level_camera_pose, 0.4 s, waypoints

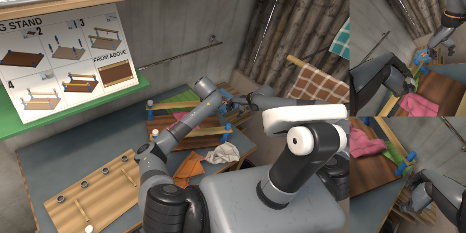R 379 854 892, 0 100 0, -63 -1 78, 46, tips 17 16 123, 26 78 124, 6 78 124, -15 78 121. L 208 740 843, 4 99 13, -27 13 -95, 17, tips 16 -20 124, 24 -52 124, 6 -55 125, -13 -48 121. Base. Camera 1730, 5 71 70, 100 -7 0
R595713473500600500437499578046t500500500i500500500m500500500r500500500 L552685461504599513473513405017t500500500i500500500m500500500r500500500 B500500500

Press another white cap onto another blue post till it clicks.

R595713473500600500437500577046m500501500 L564686477505599514469515406003t504468491i499515493m500514492
